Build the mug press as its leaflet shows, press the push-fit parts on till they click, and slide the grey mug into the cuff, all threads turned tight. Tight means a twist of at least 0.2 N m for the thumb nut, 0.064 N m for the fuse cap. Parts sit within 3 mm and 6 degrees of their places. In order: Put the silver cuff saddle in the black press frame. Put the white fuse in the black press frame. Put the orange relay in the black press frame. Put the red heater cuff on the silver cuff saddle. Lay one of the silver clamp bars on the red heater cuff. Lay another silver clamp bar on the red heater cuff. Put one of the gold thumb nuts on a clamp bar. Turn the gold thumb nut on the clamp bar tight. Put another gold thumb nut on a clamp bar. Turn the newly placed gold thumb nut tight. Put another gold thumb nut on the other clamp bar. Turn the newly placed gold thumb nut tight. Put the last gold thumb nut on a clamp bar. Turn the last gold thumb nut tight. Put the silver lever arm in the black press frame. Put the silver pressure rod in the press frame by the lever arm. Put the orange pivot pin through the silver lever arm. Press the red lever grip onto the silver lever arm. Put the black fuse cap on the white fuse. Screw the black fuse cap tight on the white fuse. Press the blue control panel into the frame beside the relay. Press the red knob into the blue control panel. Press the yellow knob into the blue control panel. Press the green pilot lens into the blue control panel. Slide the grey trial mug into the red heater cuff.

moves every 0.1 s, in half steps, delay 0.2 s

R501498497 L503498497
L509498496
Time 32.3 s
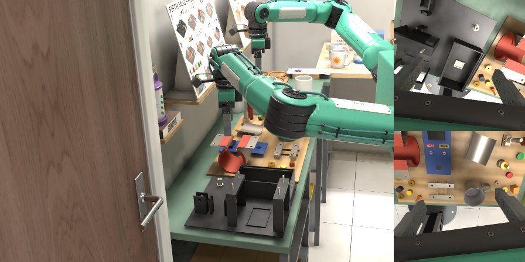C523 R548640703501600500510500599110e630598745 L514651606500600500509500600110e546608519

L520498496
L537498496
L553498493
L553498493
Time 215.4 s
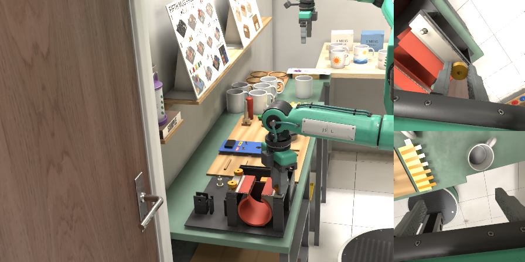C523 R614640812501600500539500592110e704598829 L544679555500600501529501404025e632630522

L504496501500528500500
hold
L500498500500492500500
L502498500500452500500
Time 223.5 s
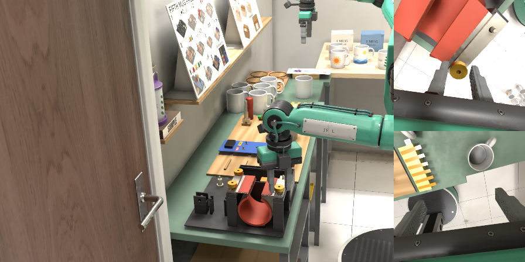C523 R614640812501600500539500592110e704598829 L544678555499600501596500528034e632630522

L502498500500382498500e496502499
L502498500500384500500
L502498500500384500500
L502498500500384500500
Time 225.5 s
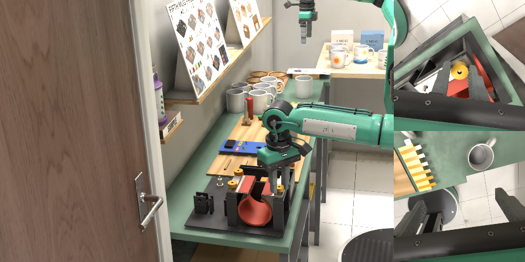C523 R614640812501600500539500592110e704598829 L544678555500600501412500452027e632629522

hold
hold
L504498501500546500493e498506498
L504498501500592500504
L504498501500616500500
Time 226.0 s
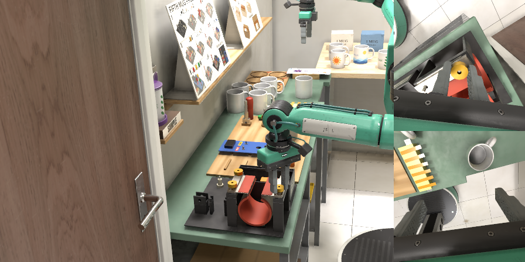C523 R614640812501600500539500592110e704598829 L544678555500600501411500454026e632629522

L504498501500616502500
L504498501500616502500e498504498
L504498501500616500500
L504498501500616500500
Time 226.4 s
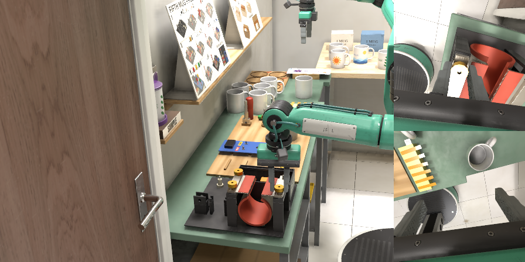C523 R614640812501600500539500592110e704598829 L544679555499600501405499532026e632629522

L504498501500616500500
L504498501500616500500e496504499
L504498501502616500500
L504496501502616500500
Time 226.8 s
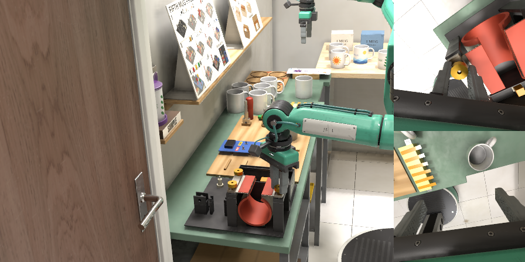C523 R614640812501600500539500592110e704598829 L544679555499600501460499592026e632630522

L502496502500618500500
L502496502500616502500
L502496502500616502500e498504498
L502496502500616502500
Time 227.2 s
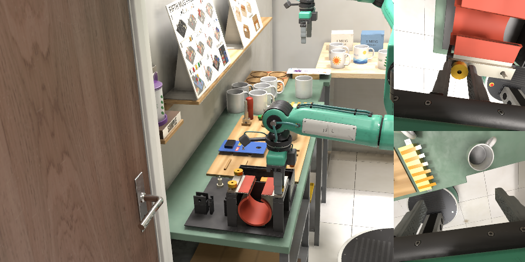C523 R614640812501600500539500592110e704598829 L544679555500600501541499591026e632630522

L504496501500616500500
L504496501500614500500
L504496501500616500500e496504499
L504496501500616500500
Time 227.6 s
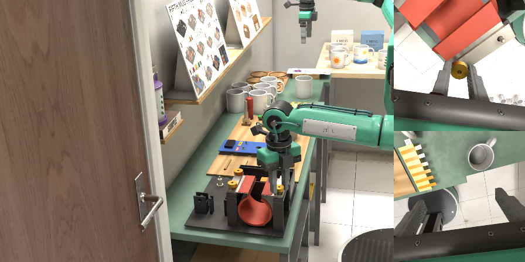C523 R614640812501600500539500592110e704598829 L544679555500600501595500531026e632630522

L504496501502616500500
L504496501502616500504
L504496501500616502500e498502498
L504496501500616502500
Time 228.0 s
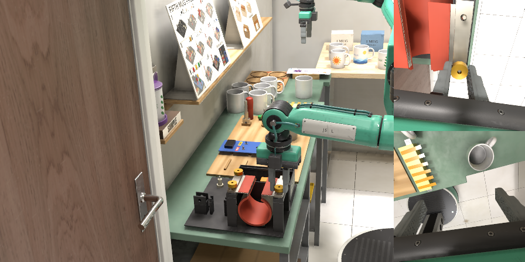C523 R614640812501600500539500592110e704598829 L544679555500600501587501451025e632630522

L504496501500610500500
L502498500500572500504
L502498500500530500500
hold
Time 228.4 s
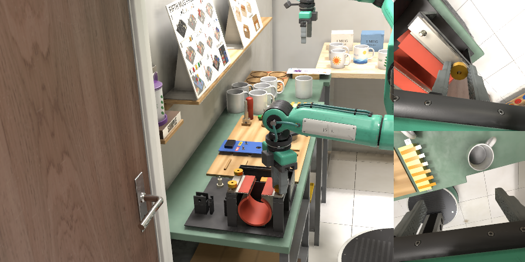C523 R614640812501600500539500592110e704598829 L545679555500600501528501404027e632630522

hold
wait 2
L502498500500530502500
L502498500500556502500e496506499
L502498502500544500500
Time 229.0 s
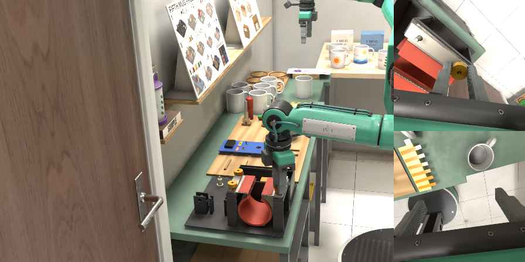C523 R614640812501600500539500592110e704598829 L544679555500600501523501403026e632630522

L502498502500518500500
L502498502500504500504
hold
hold
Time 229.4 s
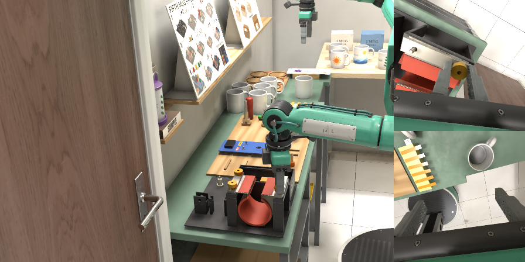C523 R614640812501600500539500592110e704598829 L544679555500600501496501400025e632630522

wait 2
L502498500500460500500
L502498502500418500500
L502498500500398500500
L502498500500404500510
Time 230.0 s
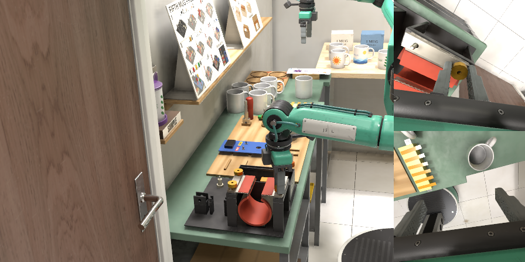C523 R614640812501600500539500592110e704598829 L544679555500600501514501401025e632630522

L502498500500438500500
Le496506499
L502498500500496500500
L502496502500492500500
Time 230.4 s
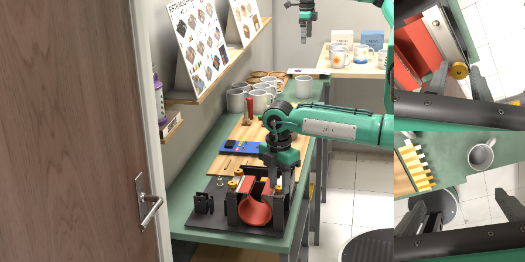C523 R614640812501600500539500592110e704598829 L544678555500600501563501423035e632630522

L502498502500456500500
L502498502500418500500
L502498500500396500500
L502498500500392500500e496502499
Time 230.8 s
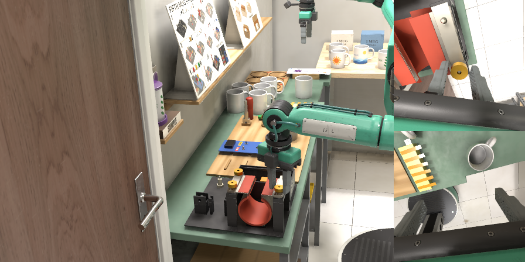C523 R614640812501600500539500592110e704598829 L544678555500600501578501438035e632630522

L502498500500392500500
L502498500500390500500
L502498500500390498500
L502498502500398498500e494504499
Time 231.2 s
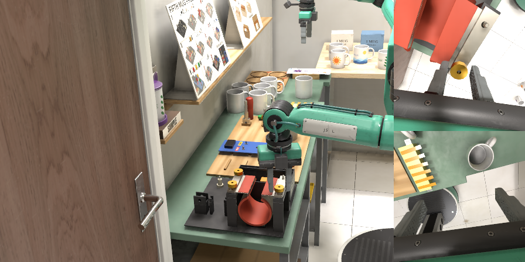C523 R614640812501600500539500592110e704598829 L544678555499600502600501510035e632630522

L502496502500434500500
hold
L502498500500496500500
L502498500500500500493
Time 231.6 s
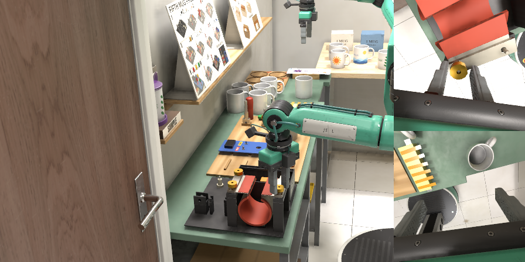C523 R614640812501600500539500592110e704598829 L544678555499600501577500563035e632630522

hold
hold
L502498500500500500493
hold
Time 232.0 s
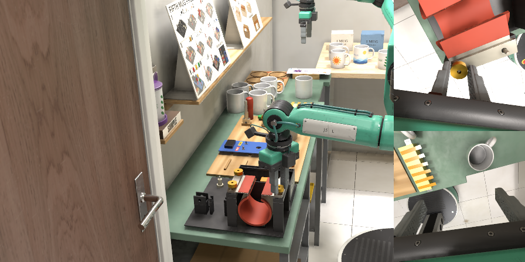C523 R614640812501600500539500592110e704598829 L544678555499600501577499564028e632630522

hold
hold
L504498501500500500493
L504498501500500500504
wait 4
L504498501500538500500
L504498501500574500500
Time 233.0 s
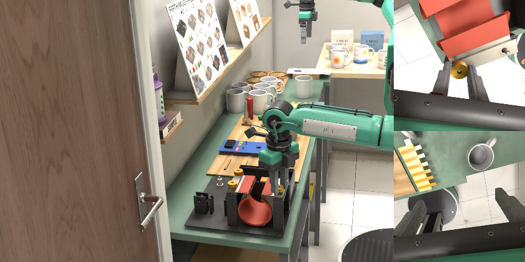C523 R614640812501600500539500592110e704598829 L544678555499600502577499564026e632630522

L502498502500592500500
L502498502500594500500
L502498502500594500504e496504499
L504498503502590500500
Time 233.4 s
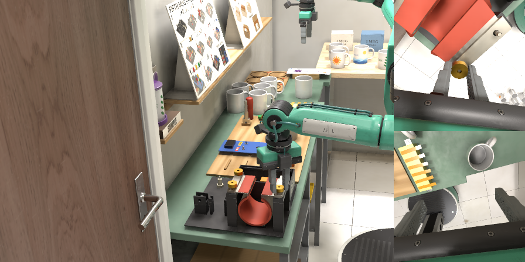C523 R614640812501600500539500592110e704598829 L544678555500600501598500520025e632630522

L504498503502560500500
L504498501500526500504
hold
hold
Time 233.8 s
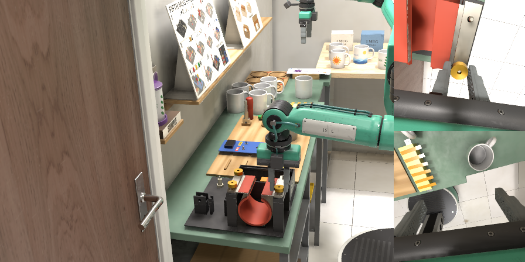C523 R614640812501600500539500592110e704598829 L544678555500600502596501471026e632630522

hold
hold
L504498500500502500513
hold
L502498500
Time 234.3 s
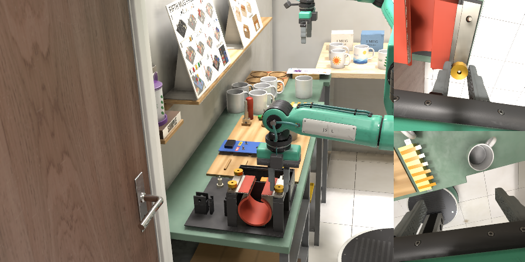C523 R614640812501600500539500592110e704598829 L544678555500600501595500470036e632630522

hold
L500492500
L502482500
L503472506
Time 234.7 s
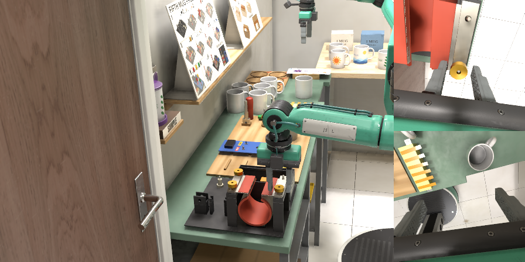C523 R614640812501600500539500592110e704598829 L544678555500600501595500469039e632630522

L506466513500498500500
L511468537500494500504
L517476570500490500500
L522484600500488500500
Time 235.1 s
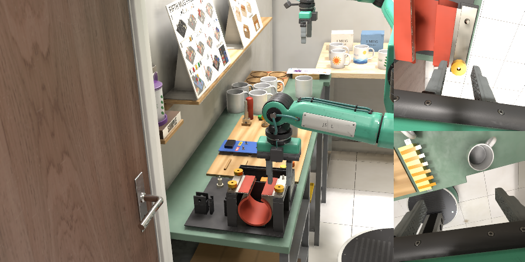C523 R614640812501600500539500592110e704598829 L545673557500600501595500470039e631630522

L527488620500486500500
L530490627500484500500
L530492629500484500500
L530490627500484500500
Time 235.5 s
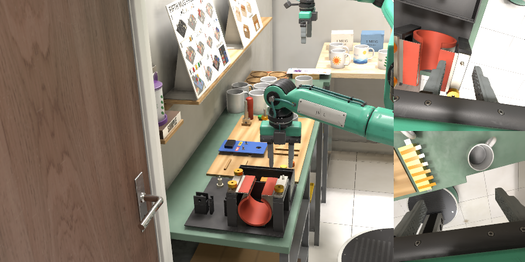C523 R614640812501600500539500592110e704598829 L549670578500600501598501479043e626630524

L530490629502484500500
L528490630502484500500
Re498500500 L528490630502484500500e406494552
L530490629500482500500
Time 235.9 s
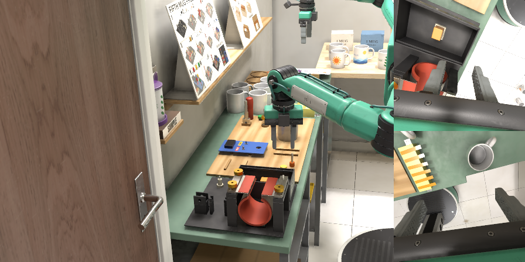C523 R614640812501600500539500592110e704598829 L555668605499600501600501491043e612630529

L530490627500478500500
L530496629502470500500
L528496630502462500500e401488595
L530498629502456500500e404486608
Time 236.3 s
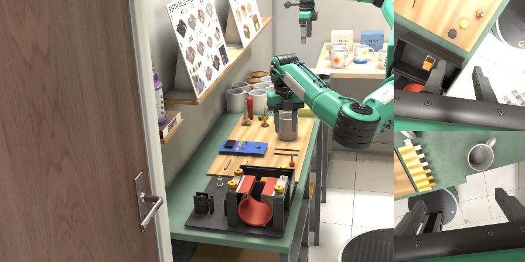C523 R614640812501600500539500592110e704598829 L561667631499600500600501505043e591629542

L530498629500454500500e409488616
L530500629500454500500e418490621
L530498629502452500500e429486630
L530498627502452500500e441484630
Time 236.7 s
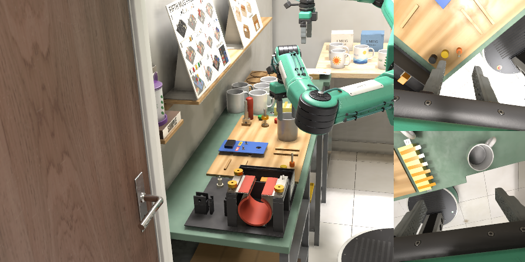C523 R614640813501600500539500592110e704598829 L567667659499600500593501536043e571626563

L528498628502454500500
L528498630502454500500
L530498629502452500500
L529504625502454502500
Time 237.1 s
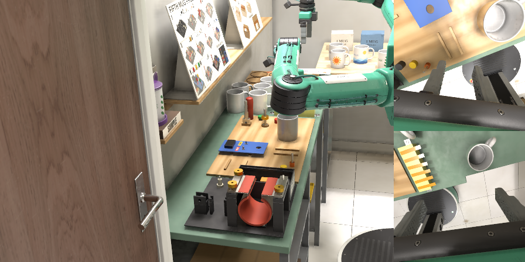C523 R614640813501600500539500592110e704598829 L573667686500600500576500564043e559623591

L527512622502458502500e491496628
L524534612502464500500e500502619
L522560598502470500500e505524604
L519584586502476500500e507546588
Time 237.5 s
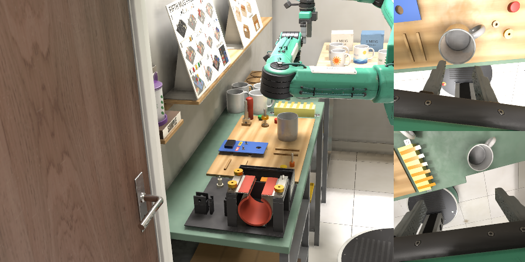C523 R614640813501600500539500592110e704598829 L579668712499600500552500585043e555621619

Re496500500 L518594580502482500500e510552583
L515600577502484500500
L515598575502486502500
L514582563502488502500
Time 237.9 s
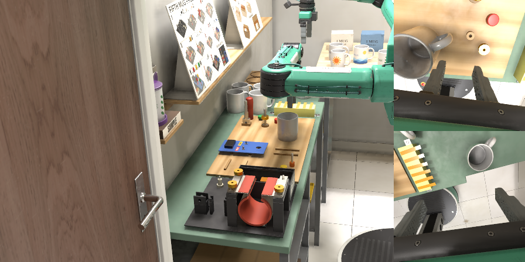C523 R614640813501600500539500592110e704598829 L583686731500600500538500592043e556628640

L509558543502490502500
L503534522502494500500
L499514506
hold
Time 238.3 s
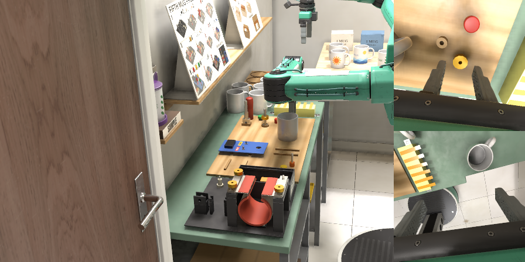C523 R614640813501600500539500592110e704598829 L586701743500600500530500595043e560638653

hold
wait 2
L501498496
L501498494
hold
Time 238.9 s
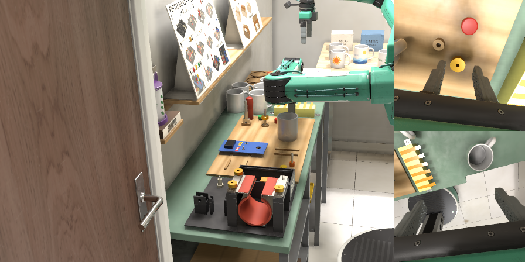C523 R614640813501600500539500592110e704598829 L586702744500600500530500595043e561639654

hold
hold
L502502498
L501506496
L501514496
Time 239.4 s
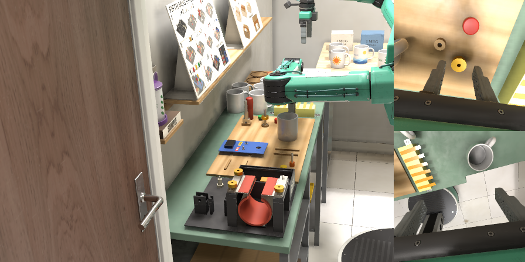C523 R614640813501600500539500592110e704598829 L586702743500600500530500595043e560639654

L503518496
L504522498
L502522498
L502518498
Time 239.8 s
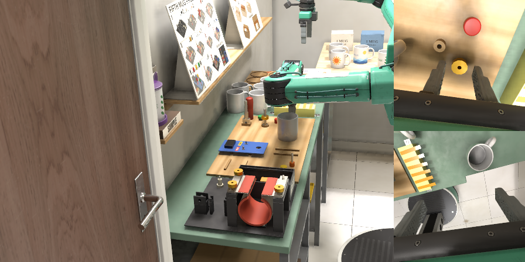C523 R614640813501600500539500592110e704598829 L586705743500600500530500595043e561641653

L501510496e500498502
L502504498e500496502
hold
L500498498
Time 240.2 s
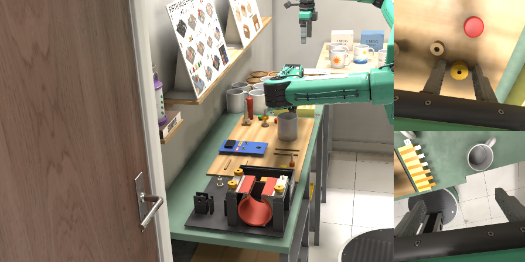C523 R614640813501600500539500592110e704598829 L586709743500600500530500595043e561642654

hold
L500498498500500500460
L502498498500500500460
L502498498500500500465
hold
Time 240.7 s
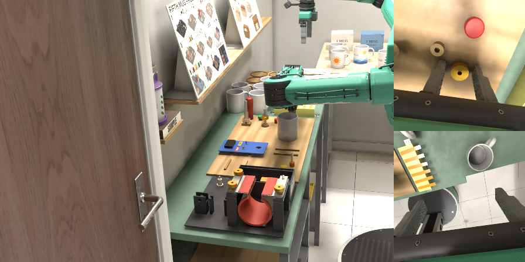C523 R614640813501600500539500592110e704598829 L586709743500600500530500595035e561642654

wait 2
L502488498
L502476498
L500458498
L500448498
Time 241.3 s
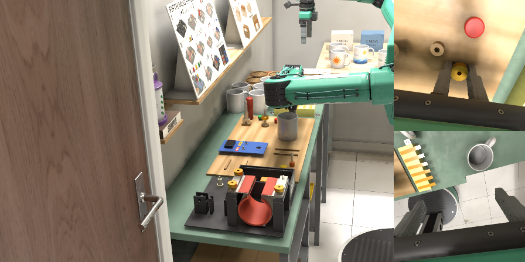C523 R614640813501600500539500592110e704598829 L586709743500600500530500595024e561642654

L502452498
L502466498
hold
hold
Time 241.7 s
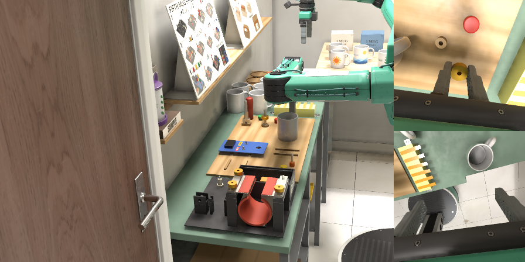C523 R614640813501600500539500592110e704598829 L586700743500600500530500595024e560638653

L502498498
hold
hold
hold
L502488484500498502500
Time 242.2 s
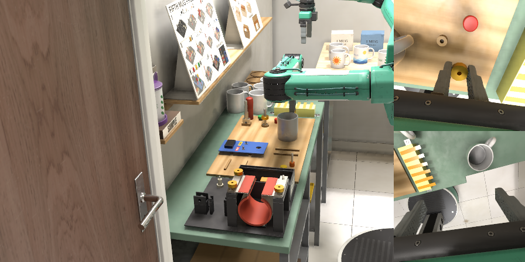C523 R614640813501600500539500592110e704598829 L586698743500600500530500595024e560637653

L506476465500494500500
L508458437500490500500
L512444414500486500500e479468428
Re496500500 L512434400500484500500e480460416
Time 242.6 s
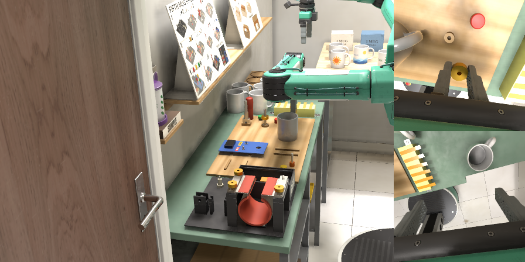C523 R614640813501600499539500592110e704598829 L587695738500600500527500596024e559636651

L513434394500480498500e485460411
L506442388500474498500e487472397
L496456384498466500500e493480390
L485470379498460500500e500486381
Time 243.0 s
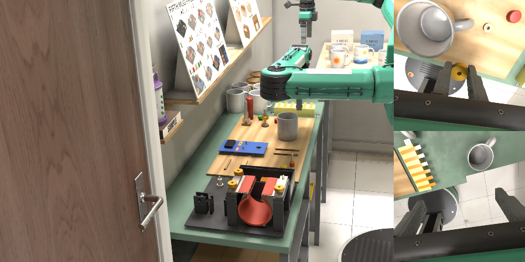C523 R614640813501600500539500592110e704599829 L589682718500600501515499599024e555628634

L479482378498454498500e509490374
Re498494498 L476484374500450498500
L477486374498450498500
L477484374498450500500
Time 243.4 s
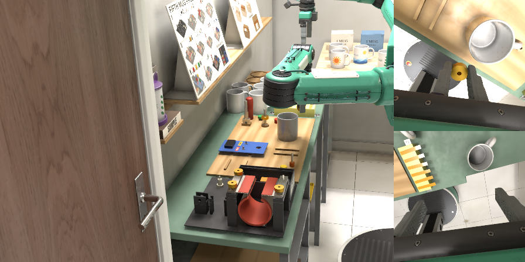C523 R614640813501600499539500592110e704599829 L586677694500600501485499599024e555625609

L475490374498450500500
L475488374500450500500
L475488376500450498500
L475486376500450500500
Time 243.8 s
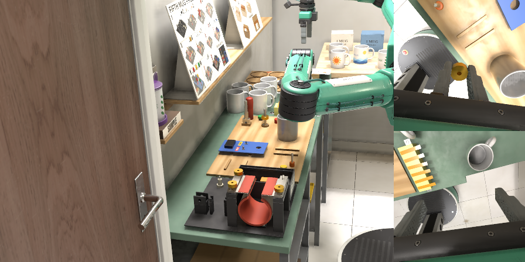C523 R614640813501600500539500592110e704598829 L580674668500600501452499588024e563624580

L475486376498452500500
L473488376498458500500
L467492377498466500500
L461496378500474500500
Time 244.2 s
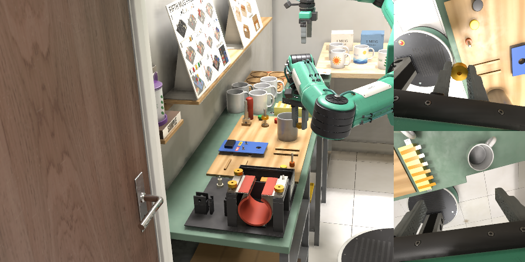C523 R614640812501600500539500592110e704598829 L575672643500600501425499566024e580626553

L459498378500478500500
L459498378498482500500
L457498378498482500500
L457498380498482500500
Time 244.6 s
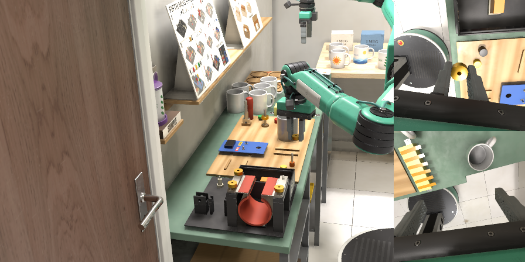C523 R614640812501600500539500592110e704598829 L567671618500600502414499551024e602629534

L457498378498482500500
L457498380498484500500e558510479
Re496504500 L459500382500484500500e546512484
L466504399500486502500
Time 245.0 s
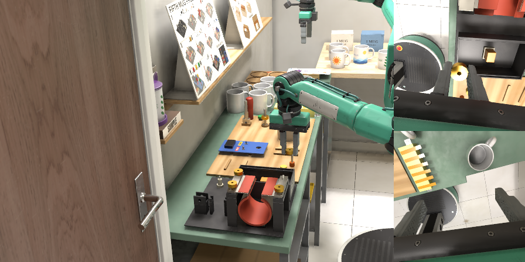C523 R614640812501600500539500592110e704598829 L557671593500600501408500539024e619630526

L472508423498488502500
L484514454
L492510481498496500500
L497506494
